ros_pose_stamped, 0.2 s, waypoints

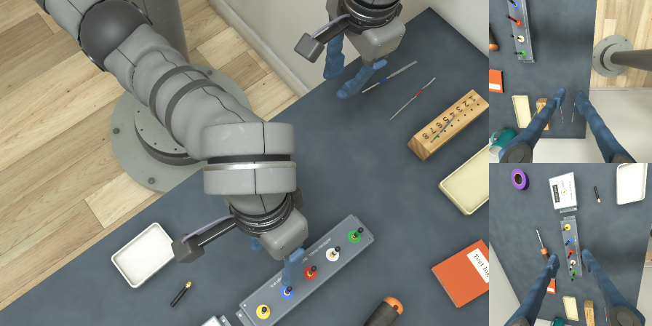R 718 -74 186, 22 5 -97, -96 -18 -23, 50. L 540 140 216, 0 0 -100, -100 0 0, 22. Camera 801 -167 821, -33 18 -93, 48 88 0
right_pose: {position: {x: 0.7179, y: -0.0744, z: 0.1859}, orientation: {x: -0.765, y: 0.634, z: -0.069, w: 0.092}}
right_gripper: {position: 0.0496}
left_pose: {position: {x: 0.5403, y: 0.1396, z: 0.2157}, orientation: {x: 0.707, y: -0.707, z: 0.002, w: 0.002}}
left_gripper: {position: 0.0220}

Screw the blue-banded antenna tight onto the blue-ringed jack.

right_pose: {position: {x: 0.7071, y: -0.0775, z: 0.2019}, orientation: {x: -0.766, y: 0.634, z: -0.066, w: 0.087}}
left_pose: {position: {x: 0.5403, y: 0.1397, z: 0.2157}, orientation: {x: 0.707, y: -0.707, z: 0.002, w: 0.001}}
